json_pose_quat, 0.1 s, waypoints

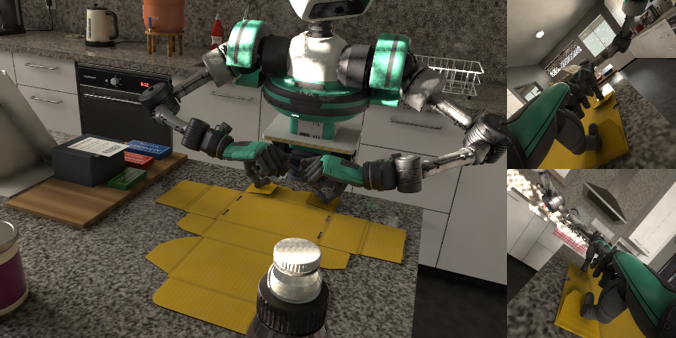R 426 23 30, 1 64 -77, 1 77 64, 17, tips 16 25 106, 17 70 107, 6 44 75, -10 40 66, -22 39 60. L 430 98 28, 2 -62 -78, 1 78 -62, 16, tips 16 -26 106, 17 -70 107, 6 -44 75, -10 -40 66, -22 -39 60. Base. Camera 1342 289 474, -86 -31 -40, -36 93 5
{"right": {"position": [0.426, 0.023, 0.030], "rotation": [0.005, 0.005, 0.941, 0.338], "gripper": 0.017, "thumb": [0.016, 0.025, 0.106], "index": [0.017, 0.070, 0.107], "middle": [0.006, 0.044, 0.075], "ring": [-0.010, 0.040, 0.066], "little": [-0.022, 0.039, 0.060]}, "left": {"position": [0.430, 0.098, 0.028], "rotation": [0.011, 0.001, 0.944, -0.331], "gripper": 0.016, "thumb": [0.016, -0.026, 0.106], "index": [0.017, -0.070, 0.107], "middle": [0.006, -0.044, 0.075], "ring": [-0.010, -0.040, 0.066], "little": [-0.022, -0.039, 0.060]}, "base": [0.000, 0.000, 0.000]}

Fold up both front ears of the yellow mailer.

{"right": {"position": [0.426, -0.014, 0.054], "rotation": [0.002, 0.005, 0.962, 0.272], "gripper": 0.019, "thumb": [0.018, 0.023, 0.107], "ring": [-0.010, 0.040, 0.067], "little": [-0.021, 0.038, 0.060]}, "left": {"position": [0.431, 0.132, 0.049], "rotation": [0.007, 0.001, 0.962, -0.273], "gripper": 0.018, "thumb": [0.017, -0.024, 0.107], "middle": [0.007, -0.044, 0.074], "ring": [-0.010, -0.041, 0.066], "little": [-0.021, -0.039, 0.060]}, "base": [0.000, 0.001, 0.001]}
